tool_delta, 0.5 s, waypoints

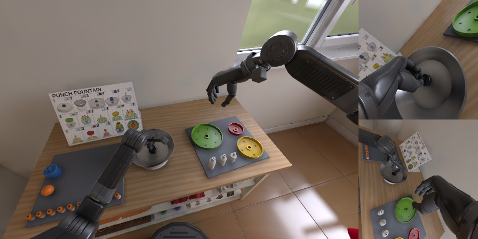R 140 326 401, -1 100 0, -87 0 50, 23, tips 15 28 124, 21 65 125, 4 66 125, -12 66 121, -27 68 109. L -141 613 405, 0 100 0, -1 0 -100, 5, tips 15 -37 124, 24 -58 125, 6 -56 125, -10 -43 56, -22 -42 51. Base. Head 0 46. Camera 1459, 0 72 69, 100 0 0

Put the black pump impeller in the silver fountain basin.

R500500500500500500501i500500501m500500500r500500500l500500500 L500500509500500500495t500487495i498508497m500505498r500500500l500500500 B500500500
